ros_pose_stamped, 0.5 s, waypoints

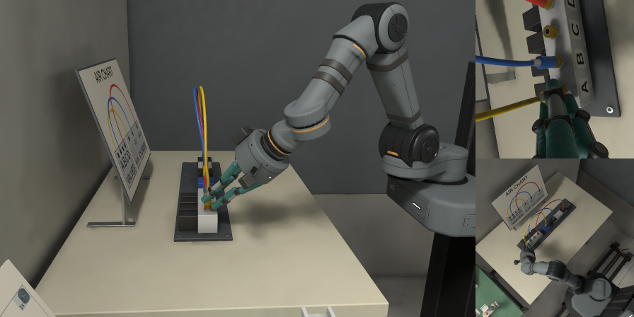R 640 97 85, 58 -41 -70, -79 -51 -35, 17. Camera 680 992 442, -10 -95 -28, -99 10 3
pose: {position: {x: 0.6400, y: 0.0969, z: 0.0852}, orientation: {x: 0.780, y: -0.494, z: 0.384, w: 0.022}}
gripper: {position: 0.0168}

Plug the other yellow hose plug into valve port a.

pose: {position: {x: 0.6399, y: 0.0970, z: 0.0868}, orientation: {x: 0.778, y: -0.498, z: 0.381, w: 0.020}}
gripper: {position: 0.0300}
